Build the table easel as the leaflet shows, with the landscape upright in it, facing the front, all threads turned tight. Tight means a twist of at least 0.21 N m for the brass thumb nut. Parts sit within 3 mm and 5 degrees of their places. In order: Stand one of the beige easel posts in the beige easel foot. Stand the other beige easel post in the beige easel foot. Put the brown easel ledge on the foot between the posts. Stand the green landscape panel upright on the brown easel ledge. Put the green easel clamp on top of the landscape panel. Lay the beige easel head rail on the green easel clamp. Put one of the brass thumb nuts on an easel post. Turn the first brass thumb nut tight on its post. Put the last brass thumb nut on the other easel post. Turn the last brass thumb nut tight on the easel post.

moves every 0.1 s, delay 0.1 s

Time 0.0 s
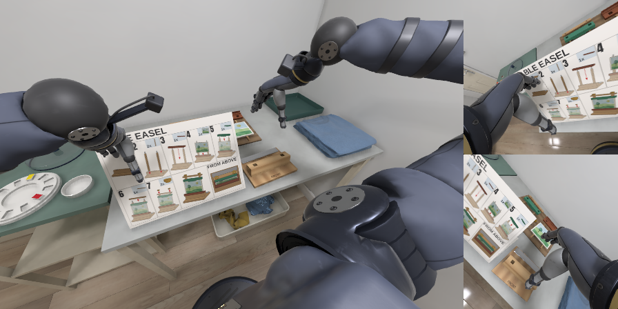C545 R525564357500600500439500579096t515488623i521606624m504606625r487607622l472604602e607518293 L434575319500600500561500421096t515512623i521394624m504394625r487393622l472396602e385537250 E462544

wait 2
Ri501500500r500489501l500498501
Ri502500500m501500500r500458494l502476507
Ri502500500m502500500r502437467l506446496
Rm502500500r503451448l507440468
Rl505463455
Rl501490466
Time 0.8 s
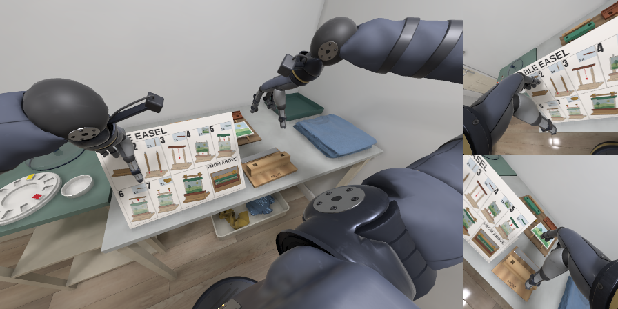C545 R525564357500600500439500579096t515488623i523605624m506606625r489542589l477548596e607518293 L434575319500600500561500421096t515512623i521394624m504394625r487393622l472396602e385537250 E462544

Rl500500486
Rr500500495l500501494
R500498500 L500498500
R500493500e500493500 L500493500e500493500
R500487500e500486500 L500486500e500486500
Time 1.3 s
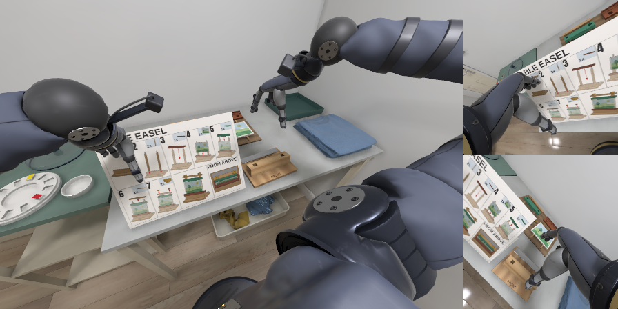C545 R525564357500600500439500579096t515488623i523606624m506606625r490540568l478539561e607518293 L434575319500600500561500421096t515512623i521394624m504394625r487393622l472396602e385537250 E462544

R500481499e500481500 L500481499e500481500
R500476499e500479500 L500476499e500478500
R500472500e500478500 L500473500e501476500
R500475500e500479500 L500476500e501477500
R500481500e500480500 L500480500e500480500
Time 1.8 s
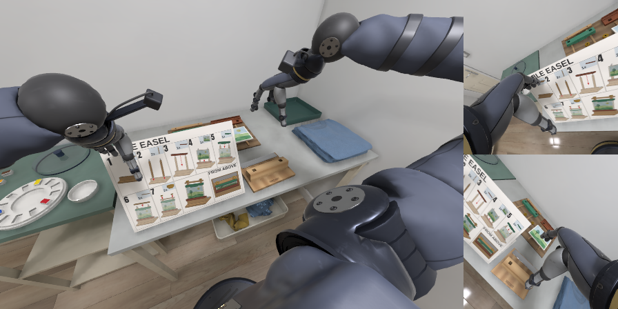C545 R525562357500600500439500579096t515488623i523606624m506606625r490540566l479539560e607516293 L434573319500600500561500421096t515512623i521394624m504394625r487393622l472396602e386535250 E462544

R500482500e500480500 L500481500e500481500
R500480500e500480500 L500480500e500480500
R500479500e500480500 L500480500e500480500
R500480500e500480500 L500480500e500480500
R500481500e500480500 L500481500e500481500
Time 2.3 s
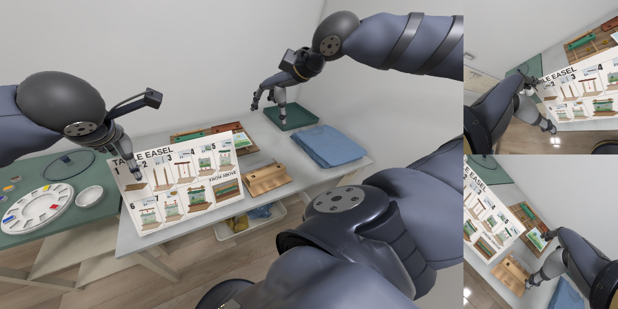C545 R525562357500600500439500579096t515488623i523606624m506606625r490540566l479539560e607517293 L434573319500600500561500421096t515512623i521394624m504394625r487393622l472396602e386536250 E462544

R500480500e500480500 L500480500e500480500
R500481500e500480500 L500481500e500480500
R500480499e500480500 L500480499e500480500
R500481499e500480500 L500481499e499481500
R499485500e500480500 L499485500e499483500
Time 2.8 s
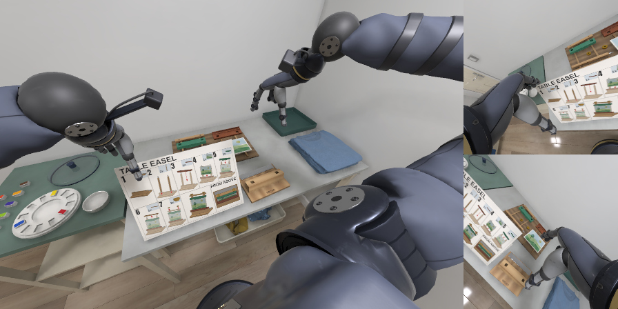C545 R525562357500600500439500579096t515488623i523606624m506606625r490540566l479539560e607517293 L434573319500600500561500421096t515512623i521394624m504394625r487393622l472396602e386536250 E462544

R499493500e500487501 L499493500e499489500
R500498500 L500498500
L500500500
hold
hold
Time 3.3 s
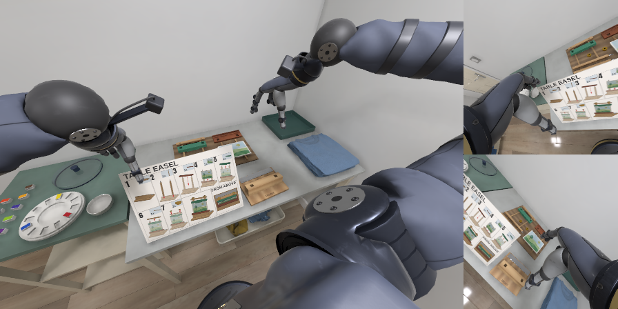C545 R525564357500600500439500579096t515488623i523606624m506606625r490540566l479539560e607518293 L434575319500600500561500421096t515512623i521394624m504394625r487393622l472396602e385537250 E462544

hold
B500500501
B500500506
B500500512
B500500519
B500500525
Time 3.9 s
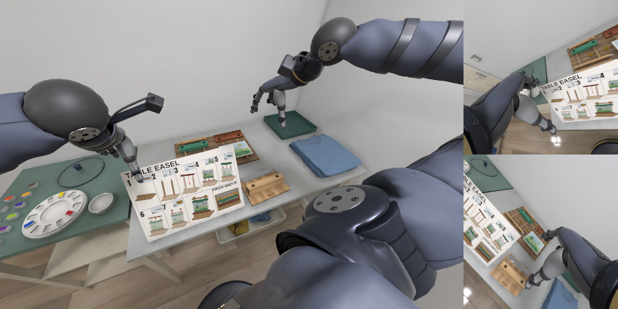C545 R525564357500600500439500579096t515488623i523606624m506606625r490540566l479539560e607518293 L434575319500600500561500421096t515512623i521394624m504394625r487393622l472396602e385537250 E462544

R498499499 B500500532
L499500499 B500500537
R499500500 B500500543
B500500548
B500500553
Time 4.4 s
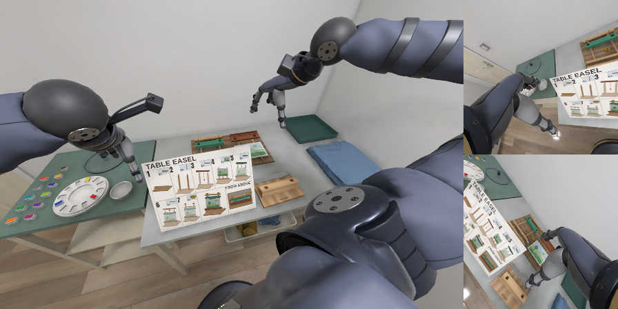C545 R525564357500600500439500579096t515488623i523606624m506606625r490540566l479539560e607518294 L434575319500600500561500421096t515512623i521394624m504394625r487393622l472396602e385537250 E462544

B500500558
B500500563
L499499499 B500500567
R499499499 B500500571
B500500574
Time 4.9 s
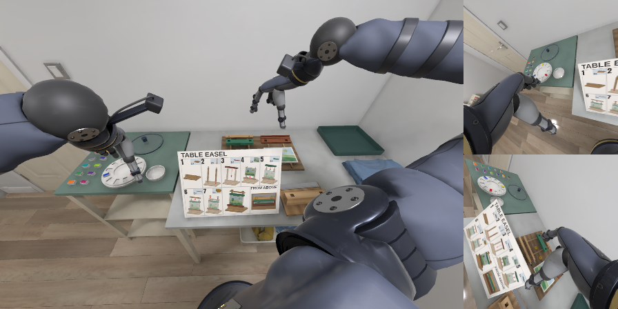C545 R525564357500600500439500579096t515488623i523606624m506606625r490540566l479539560e607518294 L434575319500600500561500421096t515512623i521394624m504394625r487393622l472396602e385537250 E462544

R499500499 B500500577
B500500580
B500500582
B500500584
B500500585
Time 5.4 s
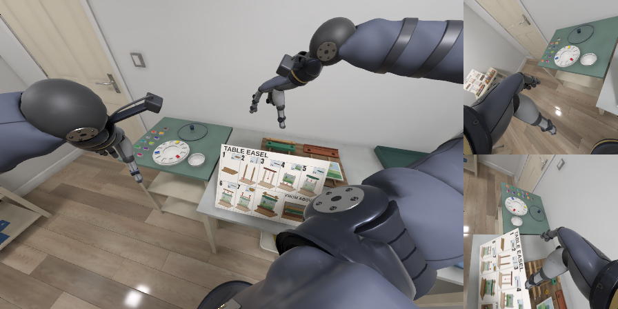C545 R525564357500600500439500579096t515488623i523606624m506606625r490540566l479539560e607518294 L433575319500600500561500421096t515512623i521394624m504394625r487393622l472396602e385537250 E462544

L499500499 B500500586
B500500586
B500500586
B500500585
B500500584
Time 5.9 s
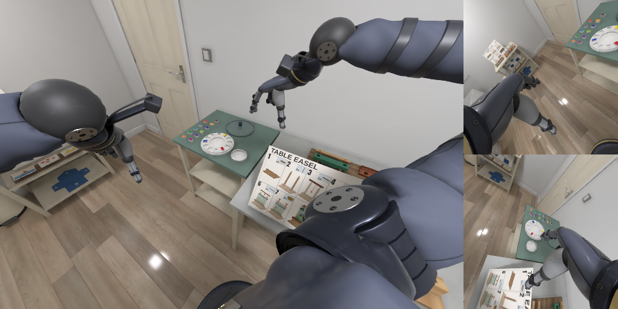C545 R525564357500600500439500579096t515488623i523606624m506606625r490540566l479539560e607518294 L433575319500600500561500421096t515512623i521394624m504394625r487393622l472396602e385537250 E462544

B500500582
B500500580
B500500577
L501500500 B500500574
B500500571
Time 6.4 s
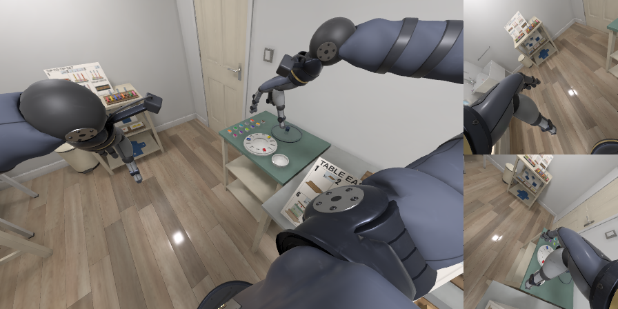C545 R525564357500600500439500579096t515488623i523606624m506606625r490540566l479539560e607518294 L433575319500600500561500421096t515512623i521394624m504394625r487393622l472396602e385537250 E462544

B500500567
B500500562
B500500557
B500500553
R501500500 B500500548
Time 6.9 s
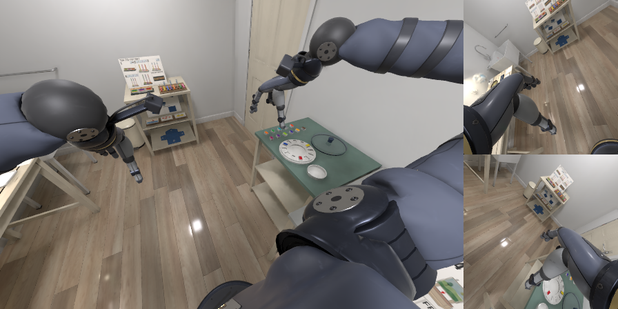C545 R525564357500600500439500579096t515488623i523606624m506606625r490540566l479539560e607518294 L433575319500600500561500421096t515512623i521394624m504394625r487393622l472396602e385537250 E462544

B500500542
B500500536
L501500500 B500500530
R501499500 B500500524
B500500518
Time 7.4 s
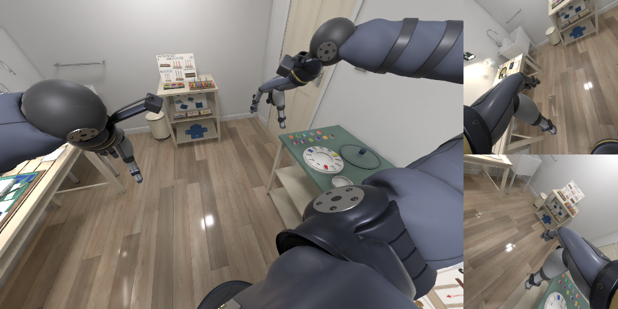C545 R525564357500600500439500579096t515488623i523606624m506606625r490540566l479539560e607518294 L434575319500600500561500421096t515512623i521394624m504394625r487393622l472396602e385537250 E462544

R502500500 L501499501 B500500512
hold
B497500501
R500500499 B489500500
B480500500
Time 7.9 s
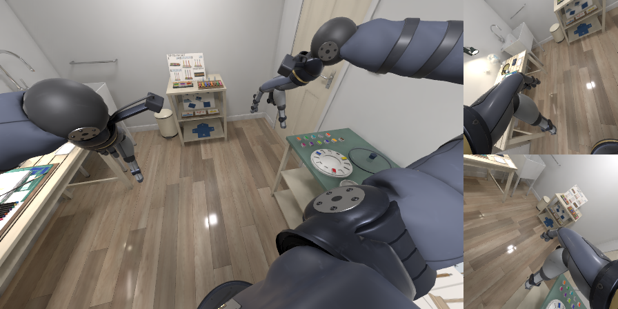C545 R525564357500600500439500579096t515488623i523606624m506606625r490540566l479539560e607518293 L434575319500600500561500421096t515512623i521394624m504394625r487393622l472396602e386537250 E462544

B471500500
B462500500
L502499497 B454500500
B448500500
B442500500
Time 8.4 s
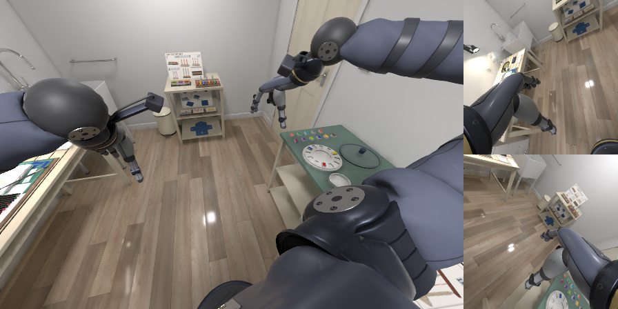C545 R525564357500600500439500579096t515488623i523606624m506606625r490540566l479539560e607518293 L434575319500600500561500421096t515512623i521394624m504394625r487393622l472396602e386537250 E462544

B437500500
L501499498 B434500501
B432500501
B430500501
B430500501
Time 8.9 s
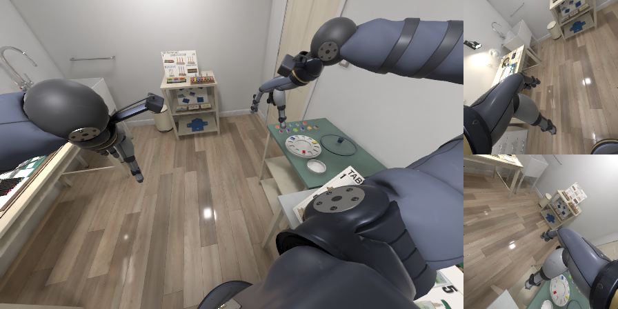C545 R525564357500600500439500579096t515488623i523606624m506606625r490540566l479539560e609518290 L434575319500600500561500421096t515512623i521394624m504394625r487393622l472396602e388537247 E462544

B431500501
B434500500
B437500500
B442500500
B449500501
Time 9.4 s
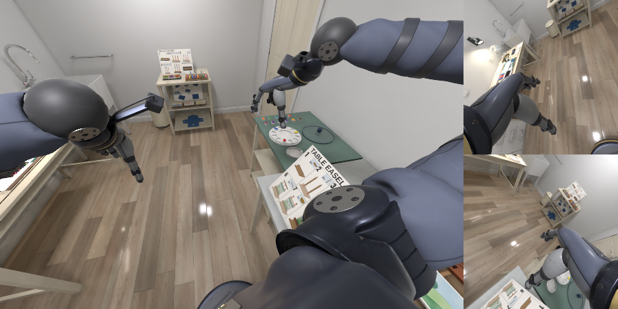C545 R525564357500600500439500579096t515488623i523606624m506606625r490540566l479539560e607518294 L434575319500600500561500421096t515512623i521394624m504394625r487393622l472396602e385537251 E462544

B456500500
B463500500
B471500500
B480500501
B490500500
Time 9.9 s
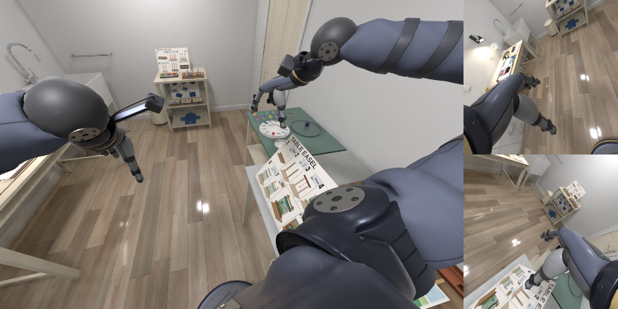C545 R525564357500600500439500579096t515488623i523606624m506606625r490540566l479539560e606518294 L434575320500600500561500421096t515512623i521394624m504394625r487393622l472396602e385537251 E462544

B497500498
B500500490
B501500480
R502500500 B501500469
L503499499 B500500460
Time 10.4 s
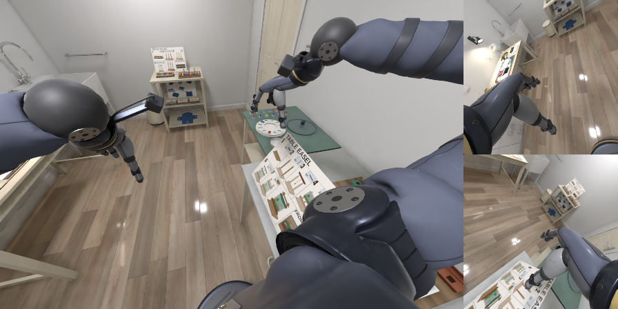C545 R525564357500600500439500579096t515488623i523606624m506606625r490540566l479539560e608518293 L434575319500600500561500421096t515512623i521394624m504394625r487393622l472396602e386537250 E462544

B500500451
R501500499 B500500443
R500500500 L500500501 B500500436
B500500430
B500500425
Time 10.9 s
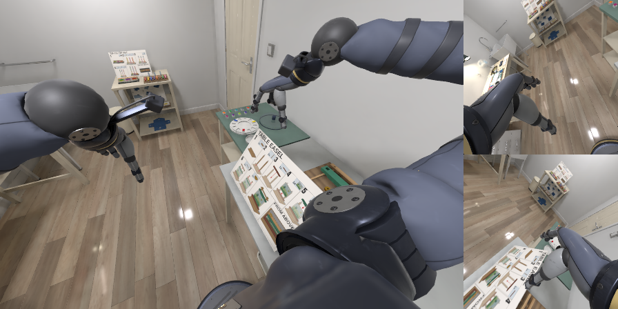C545 R525564357500600500439500579096t515488623i523606624m506606625r490540566l479539560e607518293 L434575320500600500561500421096t515512623i521394624m504394625r487393622l472396602e386537250 E462544

R502500499 B500500422
B500500420
B500500420
B500500420
B500500422
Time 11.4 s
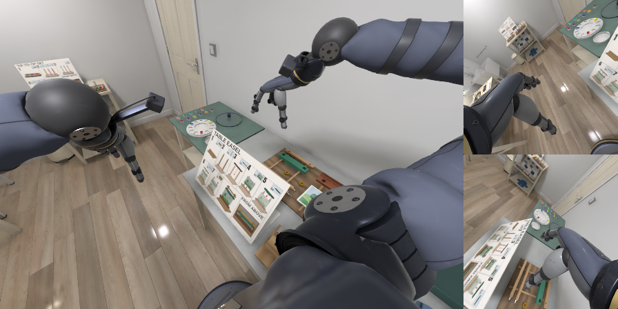C545 R526564357500600500439500579096t515488623i523606624m506606625r490540566l479539560e607518293 L434575320500600500561500421096t515512623i521394624m504394625r487393622l472396602e385537250 E462544

B500500426
B500500431
B500500437
B500500444
B500500452
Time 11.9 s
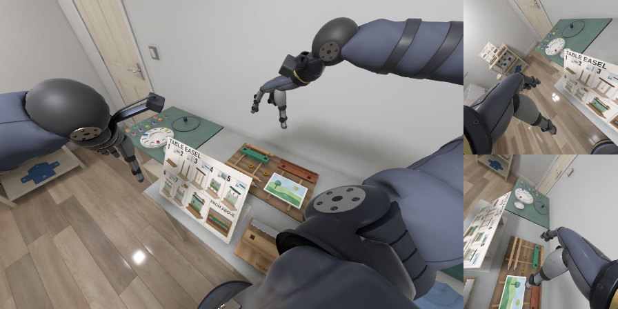C545 R526564357500600500439500579096t515488623i523606624m506606625r490540566l479539560e607518293 L434575320500600500561500421096t515512623i521394624m504394625r487393622l472396602e385537250 E462544

R498499500 B500500461
B500500471
L499500499 B500500481
B500500491
R498500499 L498500499
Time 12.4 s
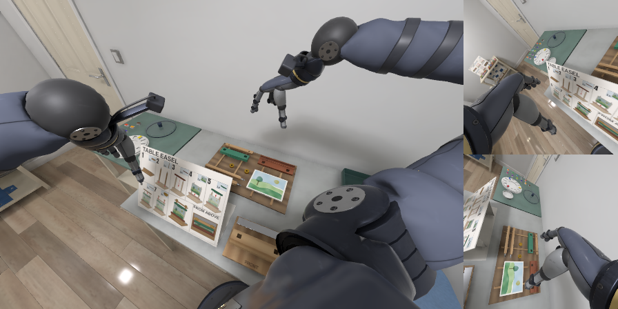C545 R525564357500600500439500579096t515488623i523606624m506606625r490540566l479539560e607518293 L434575320500600500561500421096t515512623i521394624m504394625r487393622l472396602e385537250 E462544

hold
hold
hold
hold
R499503500501498500500 L502503497501501498500
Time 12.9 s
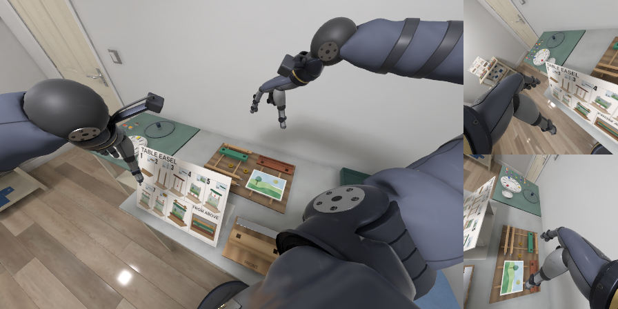C545 R525564357500600500439500579096t515488623i523606624m506606625r490540566l479539560e607518293 L434575319500600500561500421096t515512623i521394624m504394625r487393622l472396602e385537250 E462544

R496507501501495500500 L503507493501503496500
R492514502502491500500 L505514488502506493500
R490520504504487500500t500504501i500493501m500496500 L507520484503508490500
R488525505504484501500t500512501i500485501m500488500 L509524480504510488500
R487527505505483501500i500486501m500488500 L510526478504511487500
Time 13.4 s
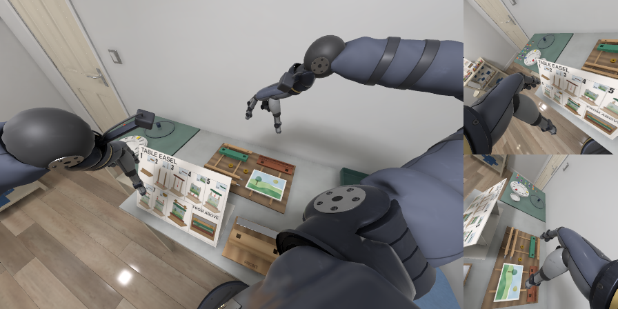C545 R522571359500600504427497568096t515490624i523600625m506604625r490540566l479539560e608522297 L437582314512599503553496415096t515512623i521394624m504394625r487393622l472396602e380544245 E462544

R487527505505482501500t500513500i501489500m500488500 L511527477504511486500
R487527505505482501500t500512500i501489500m500488500 L511527477504511486500
R486527506505482501500t500513500i500490500m500488500 L510527477504511486500
R487527506505482500500t500513500i500489500m500488500 L510528477504511486500e488530459
R487528506505482500500t500511500i500490500m500488500 L510528478504511485500
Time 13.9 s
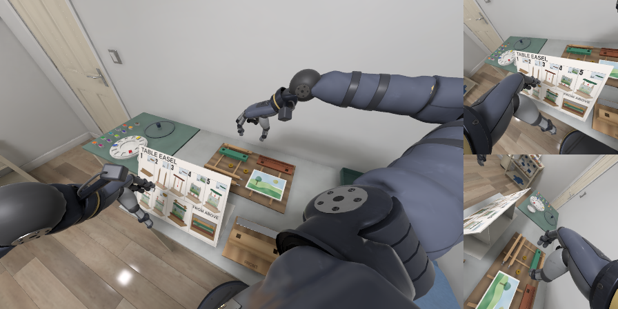C545 R515584362496599511410491543059t515509624i524582626m506585625r490540566l479539560e608534307 L443595303535594505535492406096t515512623i521394624m504394625r487393622l472396602e371562228 E462544

R487528506505482501500t500509500i500494500m500495500 L511528478504511485500
R487527506505482501500t500502500i500496500m500495500 L511529478504511486500
R487527506505482500500t500502500m500497500 L511529478505511486500
R486527505504482500500t500503499i500497499m500497499 L511529478504511486500
R486527506505482501500t501514497i499492498m500493498r500501498l500500498 L511528478504511486500
